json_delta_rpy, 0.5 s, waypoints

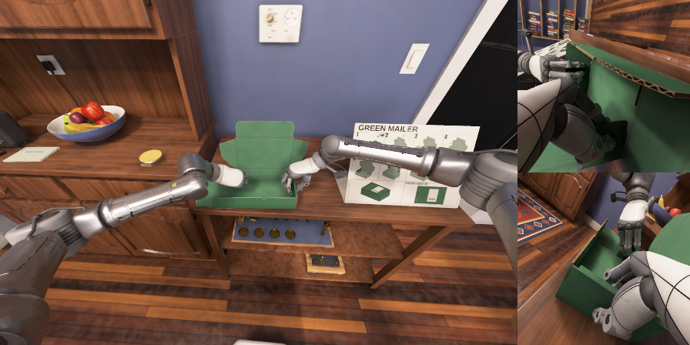R 665 -93 834, 0 11 -99, -4 99 11, 3, tips 17 40 132, 30 59 134, 6 61 133, -11 62 130. L 691 128 837, 68 -5 -73, 13 99 5, 0, tips 17 -39 134, 24 -54 135, 7 -51 133, -11 -47 128. Base. Camera 166 7 1366, 74 5 -67, 7 -100 0

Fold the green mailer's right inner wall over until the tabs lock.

{"right": {"position": {"x": -1.4, "y": -0.8, "z": -3.0}, "rotation": {"roll": 2.8, "pitch": 0.4, "yaw": 0.5}, "grip": 0.00, "thumb": {"thumb_x": 3.6, "thumb_y": 28.3, "thumb_z": -13.1}, "index": {"index_x": -8.7, "index_y": -19.6, "index_z": -10.0}, "middle": {"middle_x": 0.0, "middle_y": -7.0, "middle_z": -3.9}, "ring": {"ring_x": 0.0, "ring_y": -2.6, "ring_z": -0.3}}, "left": {"position": {"x": -0.2, "y": -1.8, "z": -1.6}, "rotation": {"roll": 0.1, "pitch": 0.2, "yaw": -0.5}, "thumb": {"thumb_x": -4.0, "thumb_y": -33.5, "thumb_z": -15.0}, "index": {"index_x": -6.2, "index_y": 24.6, "index_z": -13.5}, "middle": {"middle_x": -0.4, "middle_y": 3.6, "middle_z": -1.9}, "ring": {"ring_x": 0.2, "ring_y": 0.4, "ring_z": -0.1}}, "base": {"forward": -0.1, "left": 0.0, "turn_left": 0.0}}
